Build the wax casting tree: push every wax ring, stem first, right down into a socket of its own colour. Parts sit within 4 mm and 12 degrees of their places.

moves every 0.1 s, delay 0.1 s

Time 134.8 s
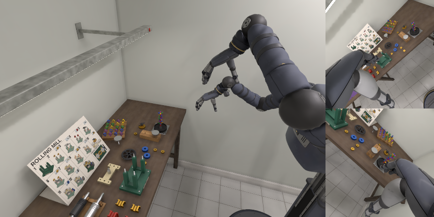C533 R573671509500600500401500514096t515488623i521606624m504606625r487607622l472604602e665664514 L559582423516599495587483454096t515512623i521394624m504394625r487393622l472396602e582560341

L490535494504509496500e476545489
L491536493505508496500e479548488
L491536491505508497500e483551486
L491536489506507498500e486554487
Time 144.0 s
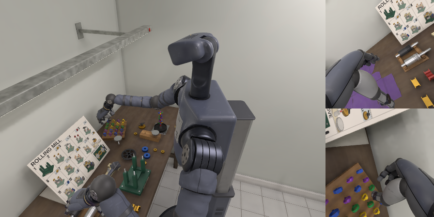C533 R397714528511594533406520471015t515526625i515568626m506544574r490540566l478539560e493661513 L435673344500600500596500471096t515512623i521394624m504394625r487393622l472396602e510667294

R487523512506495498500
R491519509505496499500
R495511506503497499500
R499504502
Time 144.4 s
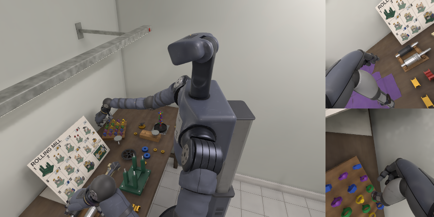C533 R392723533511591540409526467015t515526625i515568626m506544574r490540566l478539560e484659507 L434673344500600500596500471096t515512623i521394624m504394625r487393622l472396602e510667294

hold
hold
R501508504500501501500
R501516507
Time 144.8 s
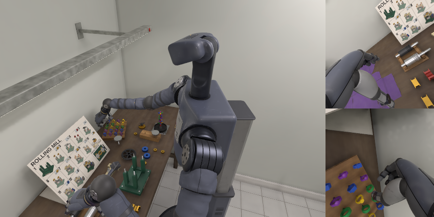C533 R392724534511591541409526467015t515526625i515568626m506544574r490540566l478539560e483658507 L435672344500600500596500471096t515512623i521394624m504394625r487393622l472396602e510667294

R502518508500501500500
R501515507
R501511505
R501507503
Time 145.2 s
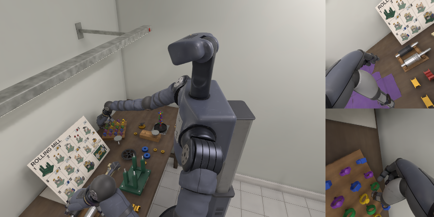C533 R392731537511591541409526468015t515526625i515568626m506544574r490540566l478539560e480658504 L435673344500600500596500471096t515512623i521394624m504394625r487393622l472396602e510667294

hold
R500501500
R500500500
hold
Rt500506500i500495500
Rt500507500
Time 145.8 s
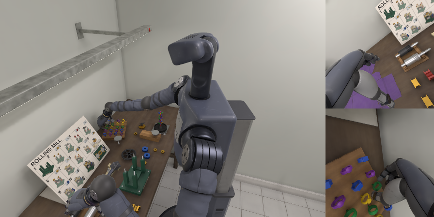C533 R393733537511591541409526468015t515526625i515568626m506544574r490540566l478539560e479658504 L435673344500600500596500471096t515512623i521394624m504394625r487393622l472396602e510667294

Rt500507500i500494500
Rt500501500i500498500
Rt501505498i501494498m500500499r500500499l501500499
Rt501507498i501493498m500500497r500500497l501500497
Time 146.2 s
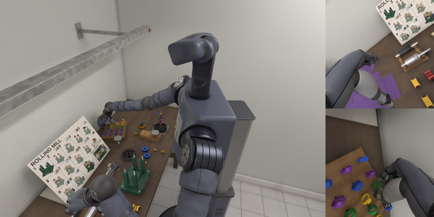C533 R393733537511591541409526468009t515530625i515565626m506544574r490540566l478539560e479658504 L435672344500600500596500471096t515512623i521394624m504394625r487393622l472396602e510667294

R500499500t501508498i501492498
R500493500m500500497r500500497l501500497
R501486500m500500497r500500497l500500498
R504478501500499498500m500500497l500500498
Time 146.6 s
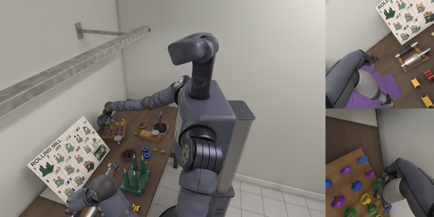C533 R393731537511591541409526468008t515530625i515563626m506544571r490540563l479539557e480658504 L435673344500600500596500471096t515512623i521394624m504394625r487393622l472396602e510667294

R507473503500498495500
R514472504500498494500m500500497r500501498l500501498
R522476506499499494500
R529480507499498493500
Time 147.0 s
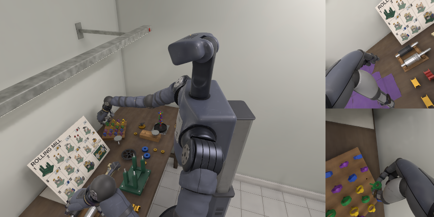C533 R396721538515590541411531466008t515530625i515563626m506544568r490540561l479539555e485657510 L435673344500600500596500471096t515512623i521394624m504394625r487393622l472396602e510667294

R533483507499498492500
R536486507500498492500
R539489506500498492500
R542492505499498492500
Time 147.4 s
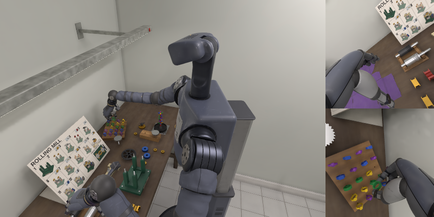C533 R410713541523588541416540463008t515530625i515563626m506544566r490541560l478540554e495657519 L435672344500600500596500471096t515512623i521394624m504394625r487393622l472396602e510667294

R545495504499497491500
R548498503499497490500
R550501502499498490500
R551504502499497490500
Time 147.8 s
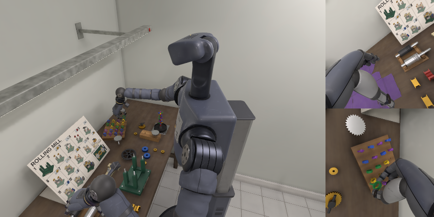C533 R430710543532585542423550459008t515530625i515563626m506544566r490541560l478540554e509654527 L435672344500600500596500471096t515512623i521394624m504394625r487393622l472396602e510667294

R552507501499497489500
R552509501499497488500
R551510501499497488500
R551510501499496488500
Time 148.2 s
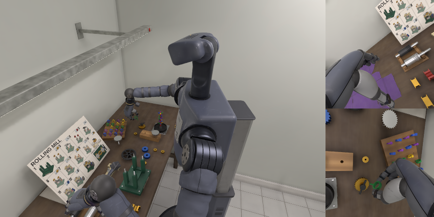C533 R453713543543579543434560455008t515530625i515563626m506544566r490541560l478540554e524648533 L435672344500600500596500471096t515512623i521394624m504394625r487393622l472396602e510667294

R551510502499496487500
R546510503499496486500
R539509503499496485500
R529508503500496487500
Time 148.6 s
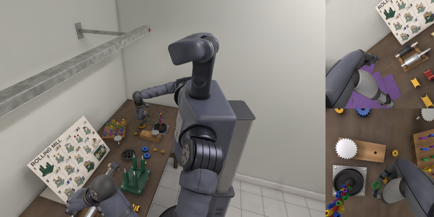C533 R475717544555570545450571451008t515530625i515563626m506544566r490541560l478540554e533641537 L435672344500600500596500471096t515512623i521394624m504394625r487393622l472396602e510667294

R519507503500497490500
R510504501500499494500
R503501500
hold
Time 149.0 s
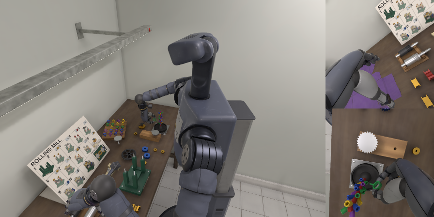C533 R485720545563562547463577448008t515530625i515563626m506544566r490541560l478540554e534641537 L435673344500600500596500471096t515512623i521394624m504394625r487393622l472396602e510667294

hold
R502502501499501502500
R504503501498502503500
R505504501
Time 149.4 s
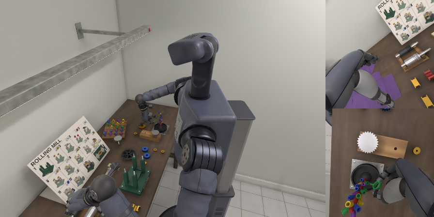C533 R485720545562563546461576448008t515530625i515563626m506544566r490541560l478540554e534641537 L434673344500600500596500471096t515512623i521394624m504394625r487393622l472396602e510667294

R505504501499501501500
R505505500
R505505500
R505505500
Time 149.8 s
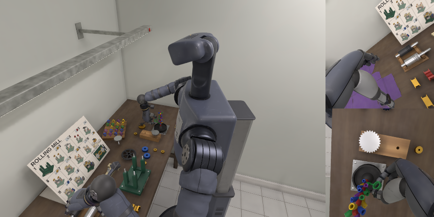C533 R487722545562565544460575448008t515530625i515563626m506544566r490541560l478540554e536640537 L435672344500600500596500471096t515512623i521394624m504394625r487393622l472396602e510667294

R505504500
hold
hold
R500500500
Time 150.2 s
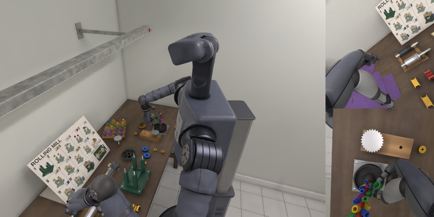C533 R489724545562565544460575448008t515530625i515563626m506544566r490541560l478540554e537640537 L435672344500600500596500471096t515512623i521394624m504394625r487393622l472396602e510667294

hold
Rt500506499i500495499r500501499
Rt500502500i500498500r500501500
Rt500499500i500501500r500499500
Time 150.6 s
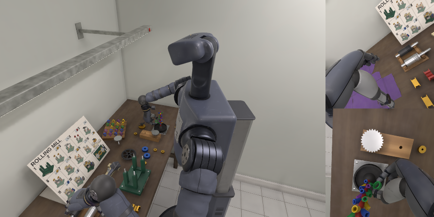C533 R489724545562564544460575448009t515530625i515563626m506544566r490541559l478540554e537640537 L435672344500600500596500471096t515512623i521394624m504394625r487393622l472396602e510667294

Rt500498500i500502500r500499500
Rt500497500i500503500
Rt500496500i500504500
Rm500500502r500500502l500500502
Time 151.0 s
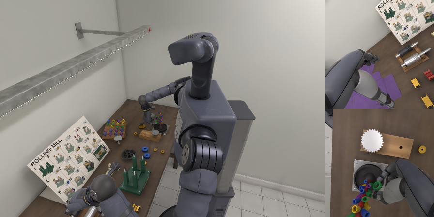C533 R489724545562564544460575448013t514528625i515566626m506544566r490541559l478540554e537640537 L435673344500600500596500471096t515512623i521394624m504394625r487393622l472396602e510667294

Rm500501504r500500504
hold
Rm500501504r500500504l500500502
Rm500500502r500500502
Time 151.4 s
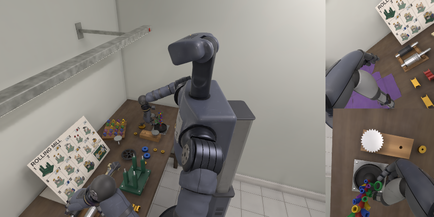C533 R489724545562564544460575448017t514525625i515569626m506545570r490541563l478540556e537640537 L435672344500600500596500471096t515512623i521394624m504394625r487393622l472396602e510667294

Rt501500499m500500502r500500502l500500502
R499499500m500500502
R496495497r500500501l500500502
R491491493500501501500m500500501
R484487490501503505500m500499501l501500501
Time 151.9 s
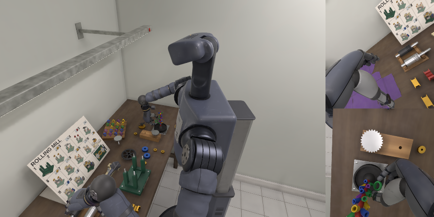C533 R488723545562564544460575448017t515525624i515569626m506544573r490540565l478540558e537640537 L435672344500600500596500471096t515512623i521394624m504394625r487393622l472396602e510667294

R478486488502506510500l501499501e501500500
R469489487503508514500e501507497
R461493487503509516500
R455495487503509516500
